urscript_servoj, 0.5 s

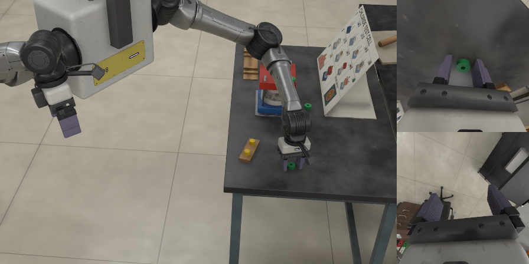R joints 6 108 22 127 -61 91 -26, 334 -382 1310, 14 6 -99, 92 -37 10, 94. L joints 56 47 -85 81 -110 67 0, 525 333 819, 0 0 -100, -61 -80 0, 44. Torso joints 423. Base. Camera 1253 -976 2088, -52 60 -61, 75 66 0
servoj([0.0974, 1.8925, 0.3760, 2.2128, -1.0700, 1.5931, -0.4607]) # right
rq_move(0) # right
servoj([0.9757, 0.8239, -1.4755, 1.4157, -1.9265, 1.1755, -0.0065]) # left
rq_move(137) # left
set_torso([0.423])
set_base([0.000, 0.000, 0.0000])

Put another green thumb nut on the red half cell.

servoj([0.9691, 0.8206, -1.4770, 1.4093, -1.9323, 1.1666, -0.0069]) # left
rq_move(210) # left
set_base([0.000, 0.000, -0.0001])
